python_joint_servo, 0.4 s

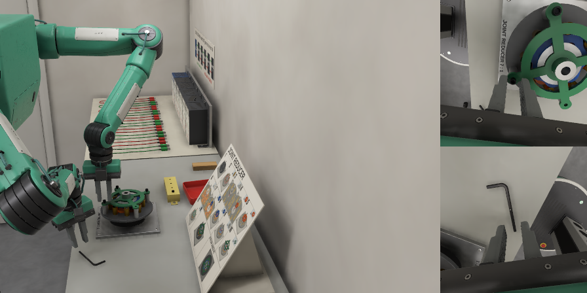R joints 54 47 -112 131 31 -71 151, 292 -159 62, 10 9 -99, -78 -61 -13, 22. L joints 91 5 -134 119 -113 52 -145, 339 17 109, 0 0 -100, 100 6 0, 19. Torso joints 817. Base. Camera 609 -1414 843, 6 93 -37, 100 -6 1
right.servo_j([0.941, 0.816, -1.951, 2.287, 0.540, -1.232, 2.629])
right.gripper.move(0.022)
left.servo_j([1.592, 0.094, -2.332, 2.077, -1.980, 0.913, -2.533])
left.gripper.move(0.019)
torso.move(0.817)
base.move(0.000, 0.000, 0.000)

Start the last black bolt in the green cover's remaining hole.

right.servo_j([0.941, 0.814, -1.950, 2.286, 0.541, -1.233, 2.629])
left.servo_j([1.608, 0.238, -2.284, 2.085, -1.928, 0.951, -2.417])
